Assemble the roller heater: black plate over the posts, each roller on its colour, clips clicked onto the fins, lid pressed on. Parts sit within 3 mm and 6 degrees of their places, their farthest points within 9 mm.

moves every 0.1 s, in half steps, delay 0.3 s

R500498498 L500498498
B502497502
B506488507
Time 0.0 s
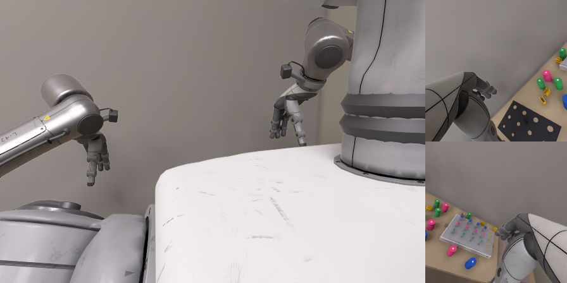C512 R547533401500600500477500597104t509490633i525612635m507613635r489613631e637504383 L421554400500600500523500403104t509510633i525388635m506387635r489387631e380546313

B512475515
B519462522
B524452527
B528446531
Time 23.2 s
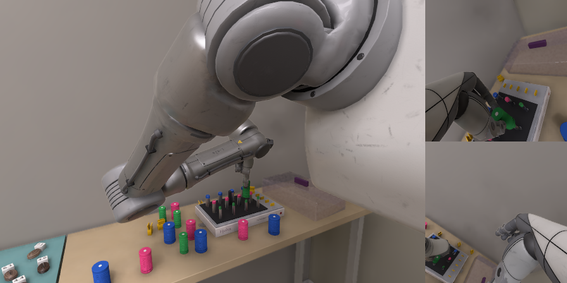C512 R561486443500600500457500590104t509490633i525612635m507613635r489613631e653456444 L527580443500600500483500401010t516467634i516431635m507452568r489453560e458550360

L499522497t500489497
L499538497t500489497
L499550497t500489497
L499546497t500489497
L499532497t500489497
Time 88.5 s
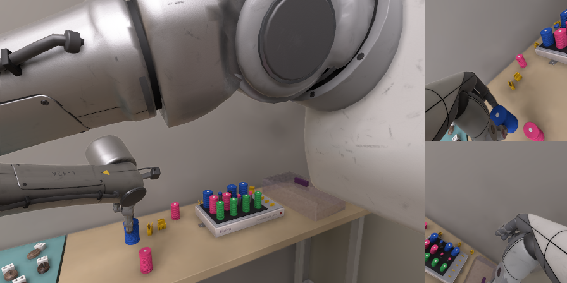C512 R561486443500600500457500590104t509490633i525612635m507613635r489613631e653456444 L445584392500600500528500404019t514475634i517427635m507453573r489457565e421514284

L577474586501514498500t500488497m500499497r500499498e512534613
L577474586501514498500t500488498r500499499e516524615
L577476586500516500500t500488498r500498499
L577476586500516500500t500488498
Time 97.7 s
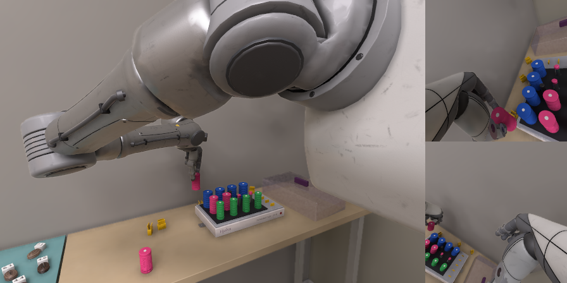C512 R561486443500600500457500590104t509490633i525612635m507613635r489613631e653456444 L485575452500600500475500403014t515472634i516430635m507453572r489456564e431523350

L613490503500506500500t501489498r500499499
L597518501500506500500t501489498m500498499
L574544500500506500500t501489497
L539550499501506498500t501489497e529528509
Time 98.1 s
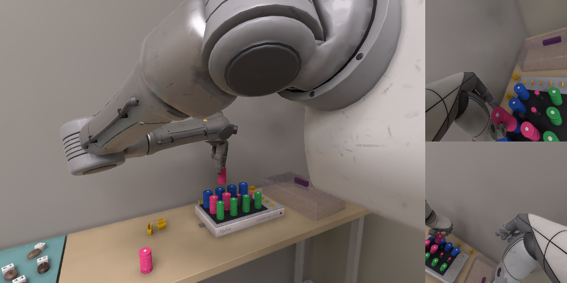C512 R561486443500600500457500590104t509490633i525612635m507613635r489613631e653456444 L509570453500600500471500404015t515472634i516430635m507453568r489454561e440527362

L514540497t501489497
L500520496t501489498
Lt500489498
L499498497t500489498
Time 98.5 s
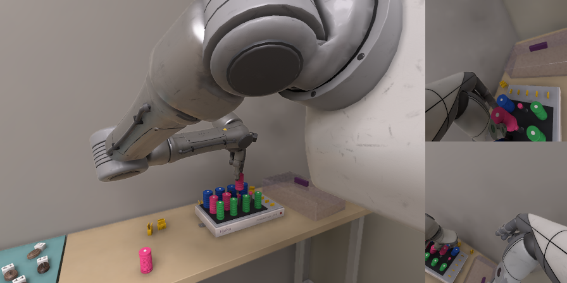C512 R562486443500600500457500590104t509490633i525612635m507613635r489613631e653456444 L522578454500600500468500405015t515472634i516430635m507451568r489454561e450533368

Lt501489497
Lt500489497
Lt500489497
L497500497t500489498
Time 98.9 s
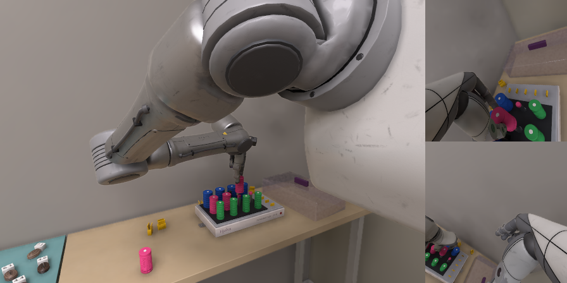C512 R561486443500600500457500590104t509490633i525612635m507613635r489613631e653456444 L522580454500600500467500405015t515472634i516430635m507451568r489454561e450534367

L495500496t500489498
Lt500489498
Lt500489497
Lt500489497
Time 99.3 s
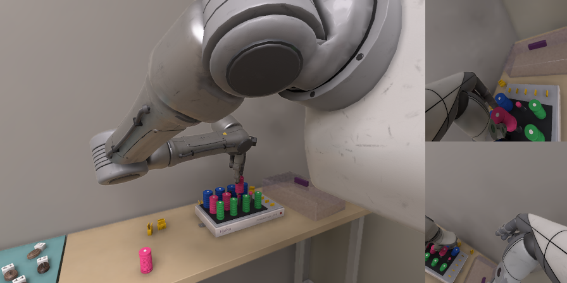C512 R561486443500600500457500590104t509490633i525612635m507613635r489613631e653456444 L522580454500600500467500405015t515472634i516430635m507451568r489454561e450534367

Lt500489497
L499502497t500489498
L498512499t500489498
L498530499t500489498
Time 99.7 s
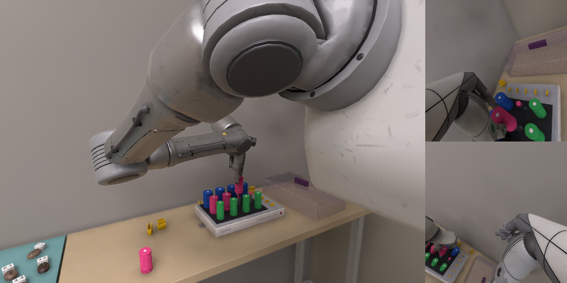C512 R561486443500600500457500590104t509490633i525612635m507613635r489613631e653456444 L522580453500600500467500405015t515472634i516430635m507451568r489454561e450534367

L498546499t500489497
L499548497t500489497
L502538496t500489497
L502522496t500489498
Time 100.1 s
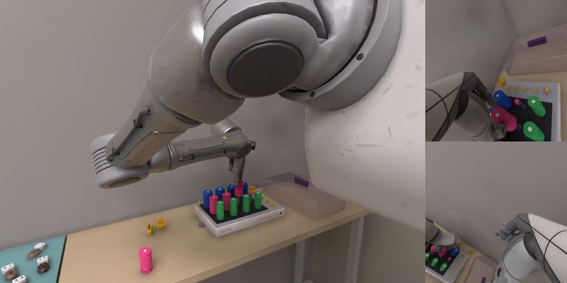C512 R561486443500600500457500590104t509490633i525612635m507613635r489613631e653456444 L521585454500600500467500405015t515472634i516430635m507451568r489454561e450536366

L499510497t500489498
Lt500489498
Lt500489497
Lt500489497
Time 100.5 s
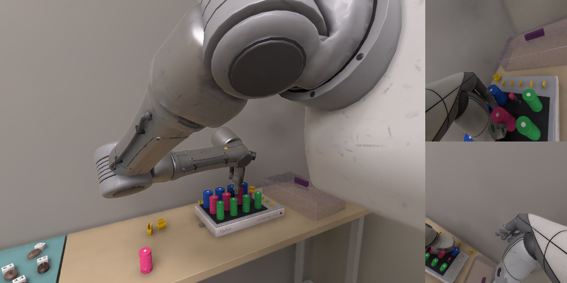C512 R561486443500600500457500590104t509490633i525612635m507613635r489613631e653456444 L521592454500600500467500405015t515472634i516430635m507451568r489454561e452540365

L499500497t500494499i501505499
L499506497t500500501i500501500
L501508498t500501500i500499500
L501508498
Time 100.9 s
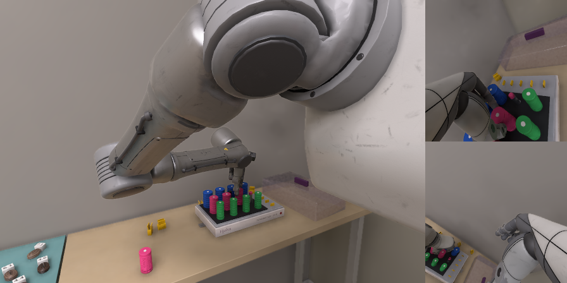C512 R561486443500600500457500590104t509490633i525612635m507613635r489613631e653456444 L521592454500600500467500405015t515472634i516430635m507451568r489454561e453540364

Lt500500499i500499500
Lt500501500i500499500
L499496497t499505500i500495500
L499492497t499508500i500491500m500499504r500502505
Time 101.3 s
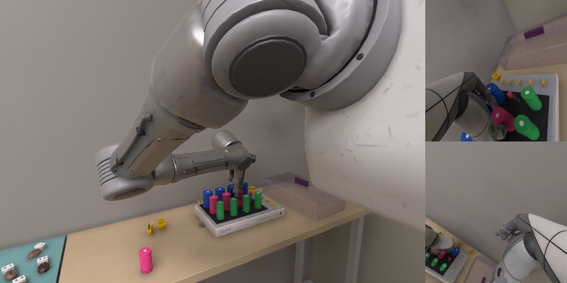C512 R561486443500600500457500590104t509490633i525612635m507613635r489613631e653456444 L522594454500600500467500405018t515474634i516428635m507451568r489454561e453541364

L497478497t499506500m500502508r500503507
L498460495t500503500i500495500m500502508r500503507
L488442487i500498500m500502507r500501506e476466505
L475430472m500500505e461456495
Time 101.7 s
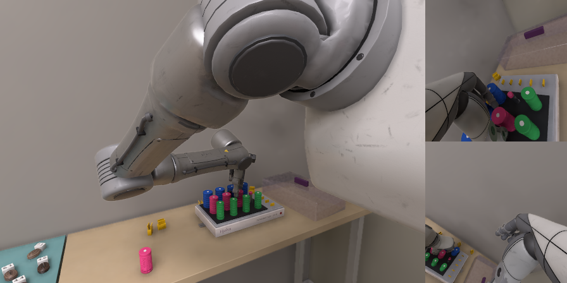C512 R561486443500600500457500590104t509490633i525612635m507613635r489613631e653456444 L521593454500600500467500405027t514479634i516422635m507451570r489455563e453541364

L455436456
L438464436
L425494424m500500501
L419512419
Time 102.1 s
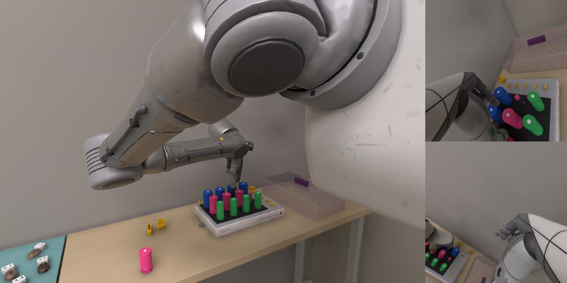C512 R562486443500600500457500590104t509490633i525612635m507613635r489613631e653456444 L518581450500600500468501405029t513481634i516418635m507453579r489457570e448535364

L419522419r500500501
L420526420
L424526421
L424524421e456472406
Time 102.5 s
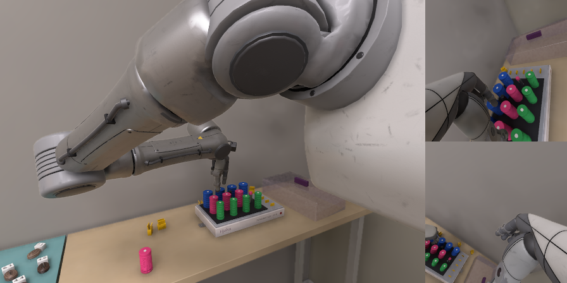C512 R561486443500600500457500590104t509490633i525612635m507613635r489613631e653456444 L503580436500600501468501405029t513481634i516418635m507453580r489457571e435532349

L423524423
L421524423
L421524423
L422524421
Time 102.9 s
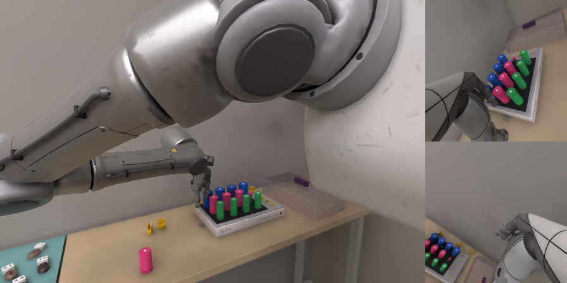C512 R561486443500600500457500590104t509490633i525612635m507613635r489613631e653456444 L487586420500600501467501405029t513481634i516418635m507453580r489457572e426529328

L424522421
L424522421
L424522426
L431522431
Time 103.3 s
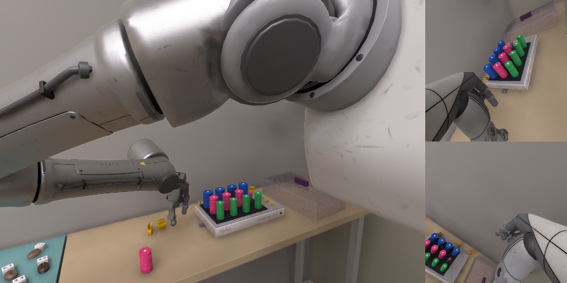C512 R561486443500600500457500590104t509490633i525612635m507613635r489613631e653456444 L471591404500600500467501405029t513481634i516418635m507453580r489457572e420521308

L444518442
L460512460499500502500
L479506478
hold
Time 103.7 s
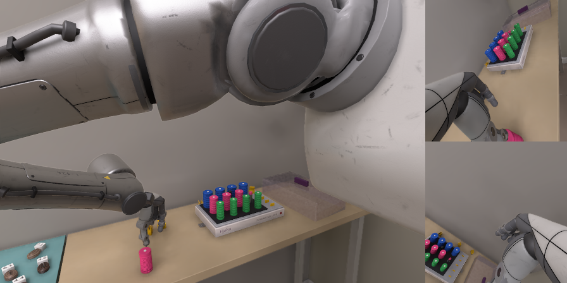C512 R561486443500600500457500590104t509490633i525612635m507613635r489613631e653457444 L456595390500600500467501405029t513481634i516418635m507453580r489457572e418511292

L502498496
hold
hold
hold
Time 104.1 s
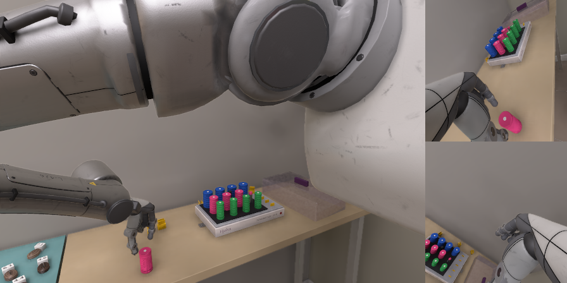C512 R561486443500600500457500590104t509490633i525612635m507613635r489613631e653457444 L452597386500600500467500406029t513481634i516418635m507453580r489457572e418507288

hold
L504498502
hold
L504498500
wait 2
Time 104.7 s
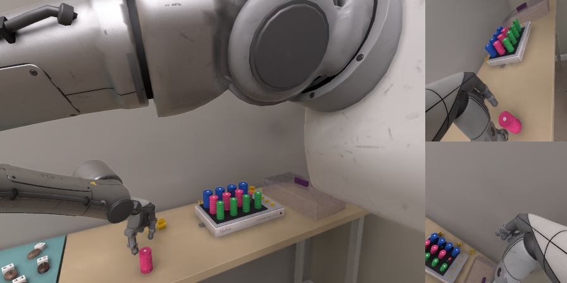C512 R561486443500600500457500590104t509490633i525612635m507613635r489613631e653456444 L452597386500600500467500405029t513481634i516418635m507453580r489457572e418507288

L503506499t500499500i500502500
L503514499t501495500i500505500
L503526499i500505500
L503532499i500505500
L503528499t501497500i500505500
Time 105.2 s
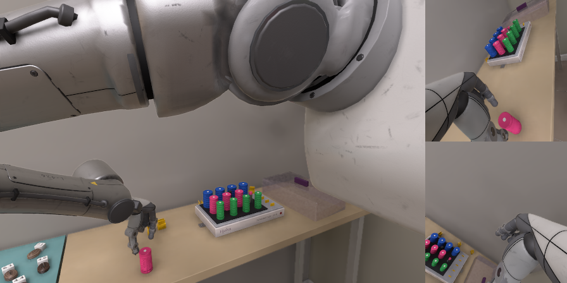C512 R561486443500600500457500590104t509490633i525612635m507613635r489613631e653456444 L452597386500600500467500405029t513481634i516418635m507453580r489457572e418508288

L501518498t501497500i500505500
L501508498t501497500i500505500
Lt501497500i500505500
Lt501497500i500505500
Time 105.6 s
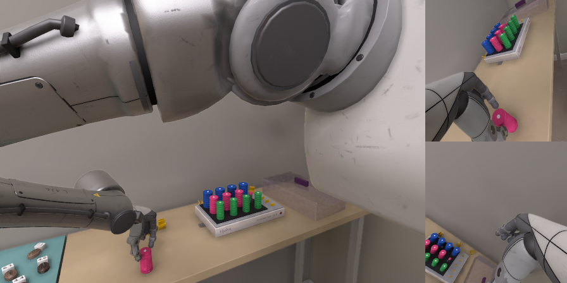C512 R561486443500600500457500590104t509490633i525612635m507613635r489613631e653457444 L452603386500600500467500405021t514476634i516424636m507453580r489457572e419512288

L503496499t500501500i500501499
L503488499t500496499i500505498m500500499r500500499
L503474499t501491498i501509497m500500497r500500497
L506450502t501488498i501510498
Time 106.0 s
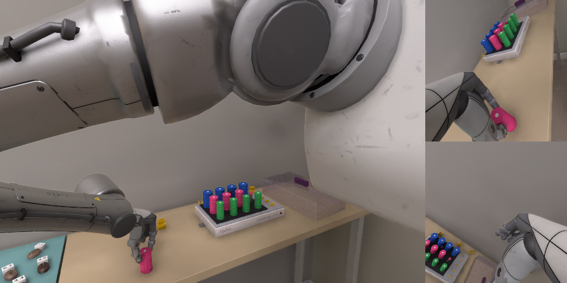C512 R561486443500600500457500590104t509490633i525612635m507613635r489613631e653456444 L452604386500600500467500405016t515474634i516429636m507453580r489457572e419513288

L513428510t501488498m500500496r500500497e488452513
L532416526t501489498i502510498m500500497r500500497e488460525
L552420543t501489498m500500497r500500497e489480543
L570440557t500490498m500500497r500500497e495518561
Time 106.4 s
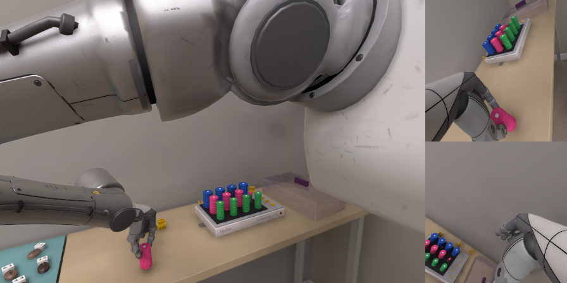C512 R561486443500600500457500590104t509490633i525612635m507613635r489613631e653457444 L452600386500600500467500405015t515473634i516431635m507453578r489457569e418510288

L579460567t501490498i501511497m500500497r500499497
L583476571t501489498m500500497r500499497
L584480575t501489498m500500497r500499497
L585482573t501489497m500500497
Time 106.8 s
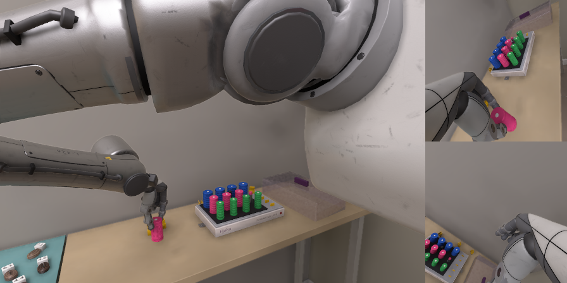C512 R561485443500600500457500590104t509490633i525612635m507613635r489613631e653456444 L461584394500600500467500405015t515472634i517430636m507453574r489457566e416506295

L586482574t500489497m500500497r500499498
L587482572t500489497m500499498
L585482573t500489498m500499498r500498499
L583482573t500489498e542528608
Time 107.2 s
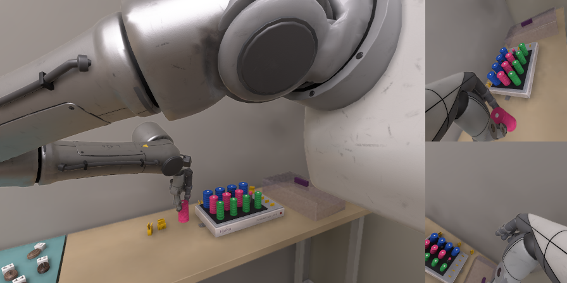C512 R561486443500600500457500590104t509490633i525612635m507613635r489613631e653456444 L478580409500600500467500405015t515472634i517430635m507452570r489456562e419518314

L585482573t500489498e547522608
L585482572t500489497e554518606
L583484571t500489497
L583482573t500489497
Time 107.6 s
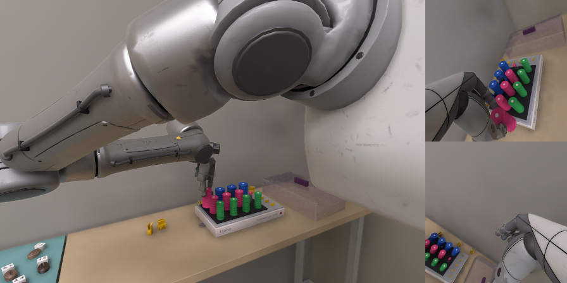C512 R561486443500600500457500590104t509490633i525612635m507613635r489613631e653456444 L495577424500600499467499405015t515472634i517430635m507452568r489454561e427527335

L585482573t500489498
L585484572t500489498
L582492570t500489498
L572512562t500489497e570506566
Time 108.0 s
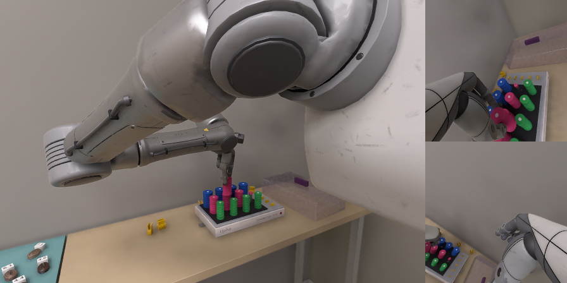C512 R561486443500600500457500590104t509490633i525612635m507613635r489613631e653456444 L512574440500600499467499405015t515472634i517430635m507452567r489454561e438530356

L559530550t500489497e563512547
L535538530t500489497
L513532512t500489498
L500520500t500489498
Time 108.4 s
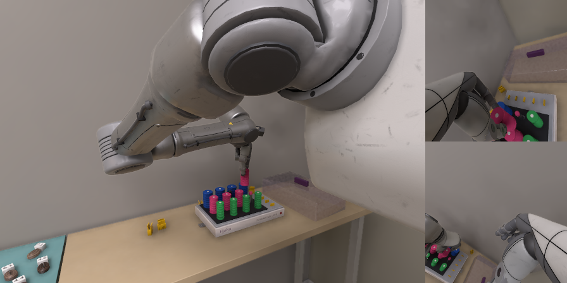C512 R562486443500600500457500590104t509490633i525612635m507613635r489613631e653456444 L529574455499600499467499406015t515472634i517430635m507452567r489454561e453530373

Lt500489498
Lt500489497
Lt500489497
Lt500489497
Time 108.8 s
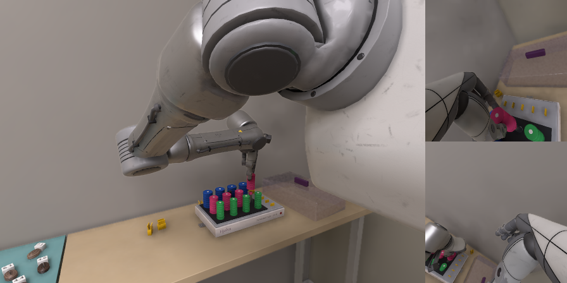C512 R561486443500600500457500590104t509490633i525612635m507613635r489613631e653456444 L534580459499600500467499405015t515472634i517430635m507452567r489454561e459533376

Lt500489498
L495498496t500489498
L493498495t500489498
Lt500489497
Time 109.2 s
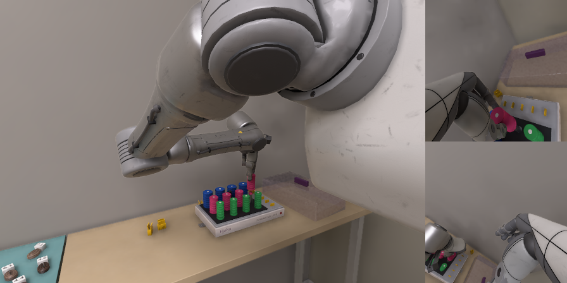C512 R562486443500600500457500590104t509490633i525612635m507613635r489613631e653456444 L534580459500600500467500405015t515472634i517430635m507452567r489454561e459534376

Lt500489497
Lt500489497
Lt500489498
L501502498t500489498
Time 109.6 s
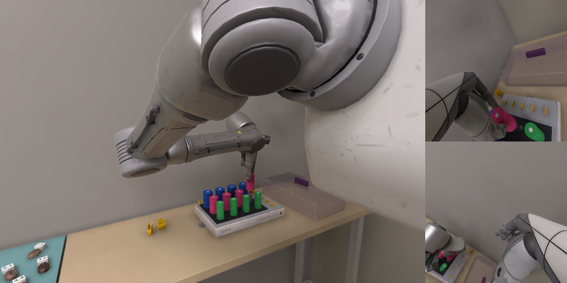C512 R561486443500600500457500590104t509490633i525612635m507613635r489613631e653456444 L533580459500600500467500405015t515472634i517430635m507452567r489454561e459534375

L501512498t500489498
L500530500t500489497
L500546500t500489497
L499550497t500489497
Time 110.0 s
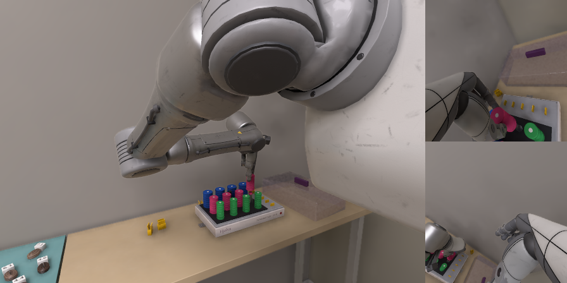C512 R561486443500600500457500590104t509490633i525612635m507613635r489613631e653456444 L533581459500600500467500405015t515472634i517430635m507452567r489454561e459534375

L500540496t500489498
L499522497t500489498
Lt500489498
L499500497t500489497
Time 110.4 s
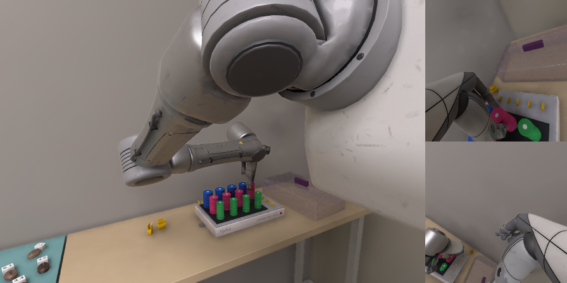C512 R561486443500600500457500590104t509490633i525612635m507613635r489613631e653456444 L533590459500600500467500405015t515472634i517430635m507452567r489454561e461538374

Lt500489497
Lt500489497
L499500497t500495499i501505499
L499506497t500500501i500501500
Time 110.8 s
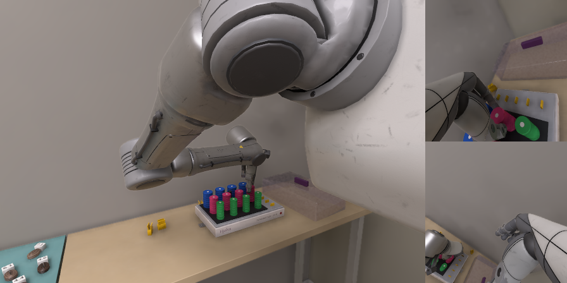C512 R561486443500600500457500590104t509490633i525612635m507613635r489613631e653456444 L534592459500600500467500405015t515472634i517430635m507452567r489454561e462540373

L499510497t500501500i500499500
L499508497
Lt500500499i500499500
Lt500501500i500499500
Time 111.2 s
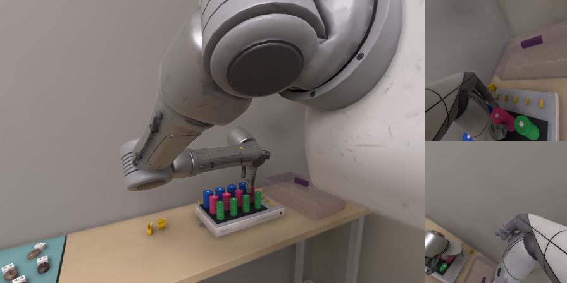C512 R561486443500600500457500590104t509490633i525612635m507613635r489613631e653456444 L534593459500600500467500405017t515474634i517430636m507452567r489454561e462540373

L499496497t499505500i500494500m500500501
L499492497i500493500m500501506r500502505
L499480497500504500500t500503500m500502508r500501506
L499466497502510501500t500499500m500502508r500501506
L497446497503518503500m500500506r500501506e478456517
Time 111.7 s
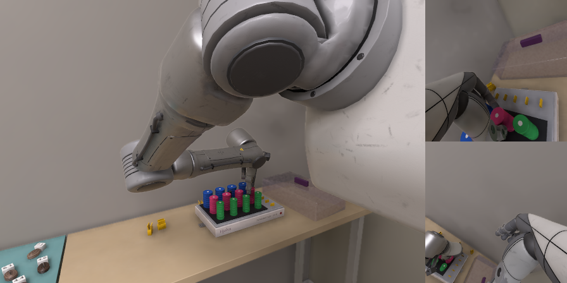C512 R561486443500600500457500590104t509490633i525612635m507613635r489613631e653456444 L534594459500600500467500405020t514476634i517427636m507452568r489454561e462541372

L495428496502526505500m500499504e469436522
L481424499504532506500m500499503r500501503e460426518
L467438502505534504500
L447464502505536504500r500500501
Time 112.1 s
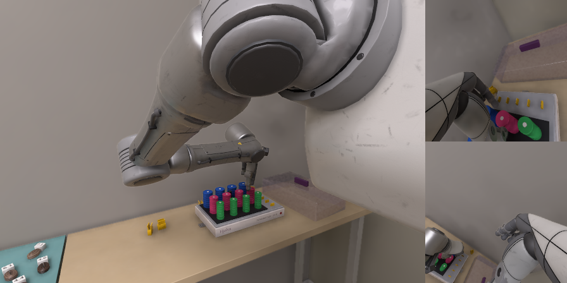C512 R561486443500600500457500590104t509490633i525612635m507613635r489613631e653456444 L533588459499600501461500408024t514477634i517421636m507454577r489455568e460537374

L429492504507538505500
L413516506507536505500
L404532508505536504500
L400540507506534502500
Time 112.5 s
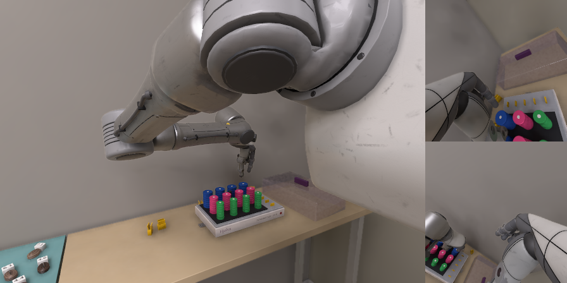C512 R562486443500600500457500590104t509490633i525612635m507613635r489613631e653456444 L527576460495600505441501420024t514477634i517421636m507453580r489456571e451523375

L399540509507534503500
L400546507507536503500
L406548507507536503500
L422556505507536503500
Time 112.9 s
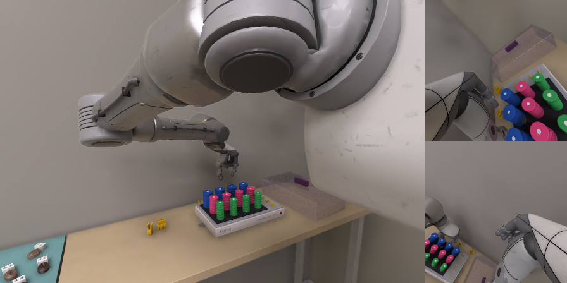C512 R561486443500600500457500590104t509490633i525612635m507613635r489613631e653456444 L509582462494599511422503437024t514477634i517421636m507453580r489456571e442515371

L443562503507534503500
L464560498506528502500
L482544497504520502500
L496524498
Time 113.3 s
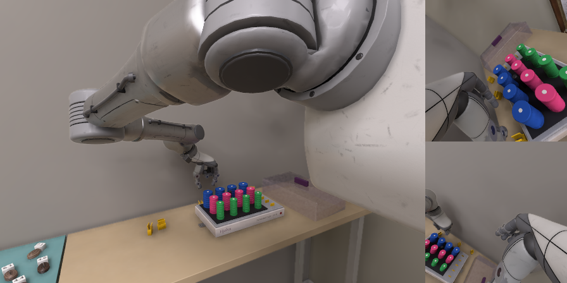C512 R561486443500600500457500590104t509490633i525612635m507613635r489613631e653456444 L490592465496598518409504458024t514477634i517421636m507453580r489456571e440514369

L502508496502504501500
L502500496
hold
hold
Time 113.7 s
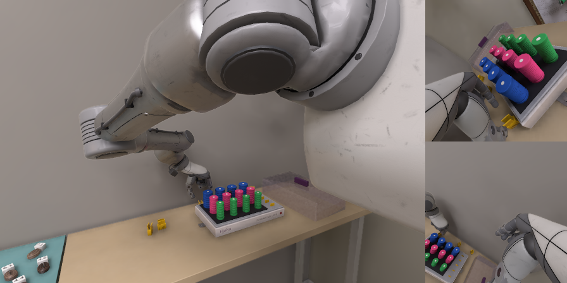C512 R561486443500600500457500590104t509490633i525612635m507613635r489613631e653456444 L485602465499598521404505473024t514477634i517421636m507453580r489456571e445522370

L500504500t500497501i499504500
L499512502500498500500t501496501i500506500
L499522502t501495500i500506500
L498528504i500503500
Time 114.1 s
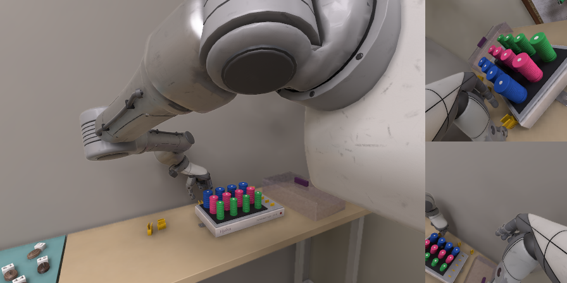C512 R561486443500600500457500590104t509490633i525612635m507613635r489613631e653456444 L485602465499598521404505473024t514477634i517421636m507453580r489456571e445522370

L499526502t500494499i500506499r500500499
L500518500t500499500i500502500r500501500
L499508497t500499500i500502500
Lt500496499i500506499m500500499r500500499
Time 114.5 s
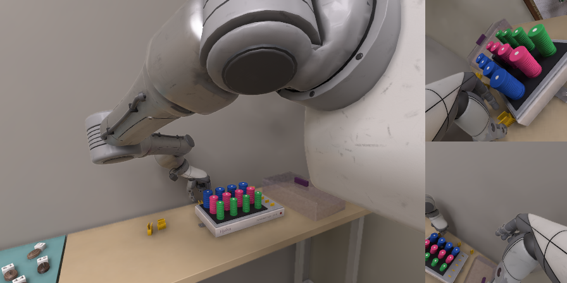C512 R561486443500600500457500590104t509490633i525612635m507613635r489613631e653456444 L485606466499598521404505472016t515472634i516427636m507453580r489456571e448525371

Lt500499500i499500500m499500501r500499500
Li500499500
Lr500500501
hold
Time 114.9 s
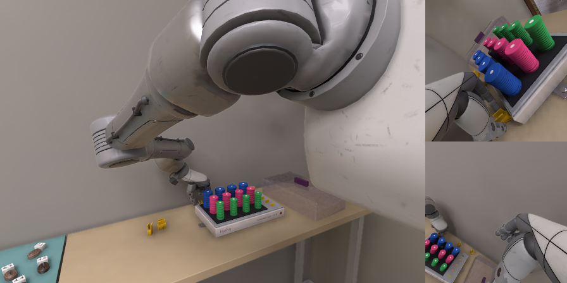C512 R561486443500600500457500590104t509490633i525612635m507613635r489613631e653456444 L484609466499598521404505472011t515469634i516431635m507453580r489457571e449527372

hold
L503496499
hold
hold
hold
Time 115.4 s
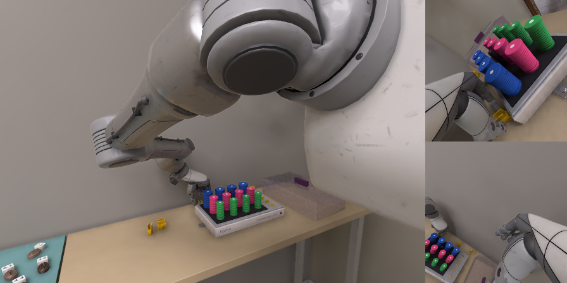C512 R561486443500600500457500590104t509490633i525612635m507613635r489613631e653456444 L484609466499598521404505472011t515469634i517430635m506453581r489456571e449527372

L500500496t501496500i500503500
Lt501495500i500505500
L499500497
Lt500496500i500505500
Lt500496500i500505500
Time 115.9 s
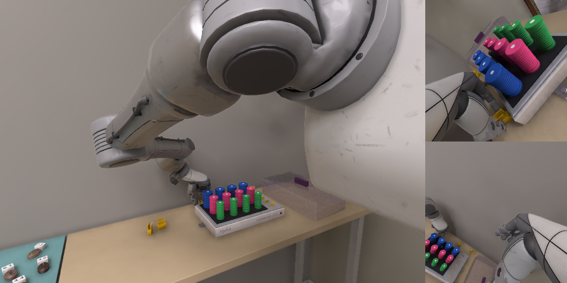C512 R561486443500600500457500590104t509490633i525612635m507613635r489613631e653456444 L485609466499598521404505472009t516467634i517431636m506453581r489456571e449527372

L502496496t501496500i501505500
L502488496t500499500i500502500
L499474497t500496498i501505498m500500499r500500499e493482506
L499446497t501491497i502509496m501500496r500500497
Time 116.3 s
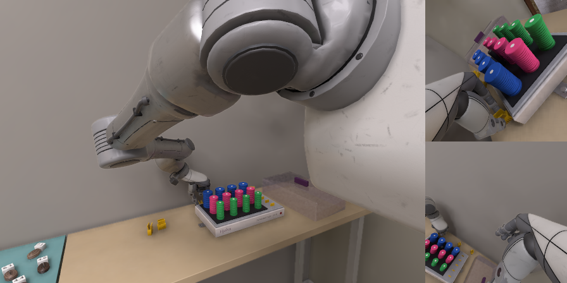C512 R561486443500600500457500590104t509490633i525612635m507613635r489613631e653456444 L485609467499598521404505472002t516463634i517437636m506453581r489456571e449527372

L501422498500498500500t501488496i502511496
L509402499500492500500t501489497m500500497r500500497
L517396500500486500500t501489497m500500497r500500497e469436496
L529412503500476500500t501490497m500500497r500500497
